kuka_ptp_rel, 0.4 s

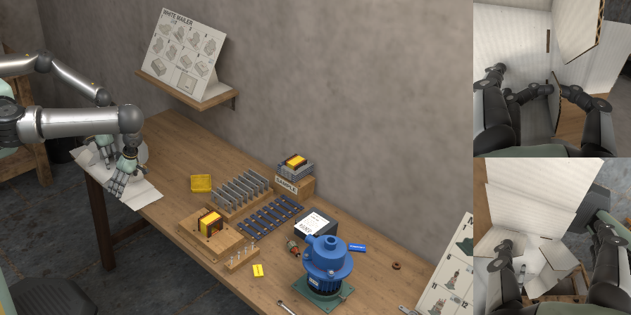R joints 92 39 -124 101 -51 8 -52, 463 -180 862, -13 20 -97, -92 -38 5, 126, tips 0 -77 145, 23 74 147, 0 73 147, -23 74 147. L joints 82 9 -114 76 -74 -7 66, 527 92 831, 1 20 -98, 5 98 20, 0, tips 0 13 129, 23 -78 145, 0 -4 130, -23 -78 145. Torso joints 809. Base. Camera -365 -1658 2160, 57 58 -58, 72 -69 2

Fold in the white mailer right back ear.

R: PTP_REL {A1 1.17, A2 -8.86, A3 -1.99, A4 -2.33, A5 0.78, A6 -5.52, A7 -6.68}
R: SET_thumb({thumb_x 0.0, thumb_y 0.9, thumb_z 0.9})
L: PTP_REL {A1 -0.09, A2 -0.08, A3 -0.06, A4 -0.15, A5 0.07, A6 -0.03, A7 -0.04}
SET_torso({t1 1.0})
